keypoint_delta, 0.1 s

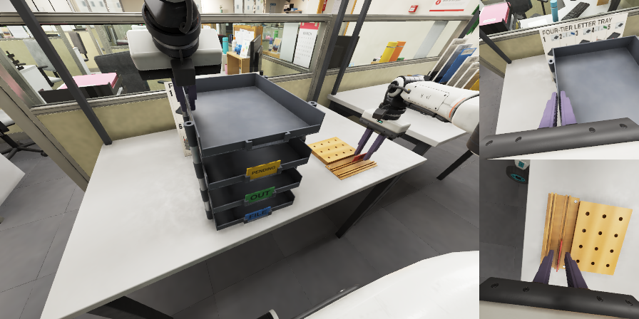R 495 417 511, 0 100 0, -39 0 92, 28. L -125 159 386, -20 81 55, 94 0 35, 9. Base. Head -21 41. Camera 457, 0 66 75, 100 0 0

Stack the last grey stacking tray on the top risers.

R500500500489500525511500474 L500500500516500505485500493 B500500500 E499500
